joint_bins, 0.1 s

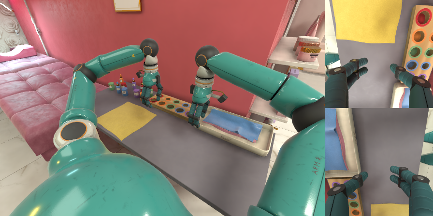R joints 142 42 -70 92 110 -102 -95, 467 18 141, 2 0 -100, -100 0 -2, 49, tips 0 -34 146, 12 33 147, -12 33 147. L joints 129 86 -62 111 -67 107 60, 463 250 143, 2 -1 -100, 100 -1 2, 50, tips 0 34 145, 12 -33 147, -12 -33 146. Torso joints 257. Base. Camera 15 -157 503, 65 52 -55, 61 -79 -2

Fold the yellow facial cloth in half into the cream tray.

129 127 128 129 129 128 131 100 128 128 128 128 128 128 128 128 128 127 130 129 130 129 128 128 101 128 128 128 128 128 128 128 128 128 128 128 128 128
